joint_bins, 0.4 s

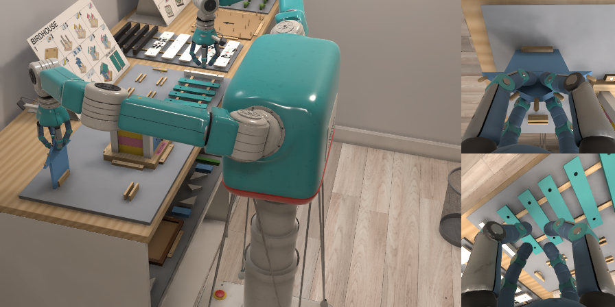R joints 77 101 -75 126 101 -79 29, 348 -409 143, 0 0 -100, 98 21 0, 24, tips 0 -19 123, 18 0 123, 0 18 123, -18 0 123. L joints 99 38 -94 62 -71 80 -5, 587 176 134, 0 0 -100, 70 -71 0, 11, tips 0 12 123, 12 0 124, 0 -12 124, -12 0 124. Torso joints 391. Base. Camera -193 1414 1083, 19 -80 -57, -97 -26 4

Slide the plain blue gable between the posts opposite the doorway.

128 128 128 128 128 128 128 47 128 128 128 128 128 128 128 128 128 128 128 128 131 129 129 127 129 132 127 0 128 123 123 119 128 122 128 136 122 135 128 122 128 128 128 128
